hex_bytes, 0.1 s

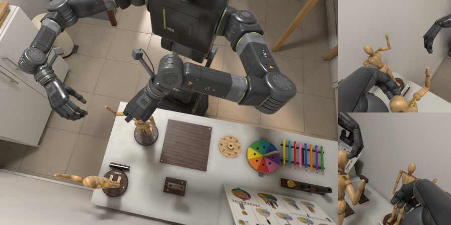R -320 720 274, 54 82 -19, 27 -38 -88, 50, tips 15 14 125, 21 79 126, 4 80 125, -12 80 122, -27 82 109. L -112 662 245, -20 97 16, 65 1 76, 26, tips 15 -27 124, 23 -68 125, 6 -69 125, -10 -43 56, -22 -42 51. Base. Camera 1033, 0 94 33, 100 0 0

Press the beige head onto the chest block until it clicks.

8008008008008008007A7800800800800800800800800800800800800800800800800800800800800800E18800800800800800800800800800800800800800800800800800800
